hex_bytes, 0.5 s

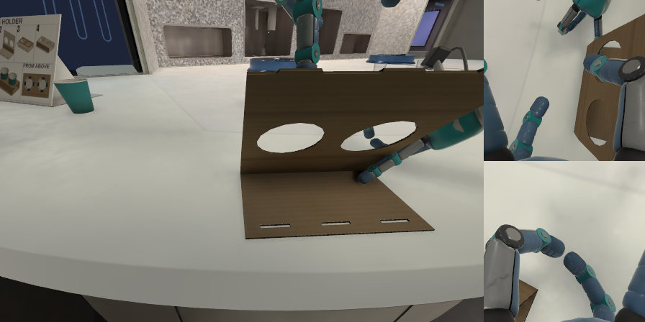R 227 143 307, -50 62 61, 68 72 -17, 5, tips 0 -9 111, 96 0 108, 0 9 111, -98 0 107. L 99 -32 225, 58 72 37, 70 -22 -68, 50, tips 0 32 123, 96 0 109, 0 -32 123, -101 0 104. Base. Head 0 31. Camera 1125, 0 52 85, 100 0 0

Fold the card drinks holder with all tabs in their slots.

7FD806804800800800F6A80080080080080080080080080080380080551B9C390879D5B0BBD9A1800800800800800800800800800800800800800800800800800
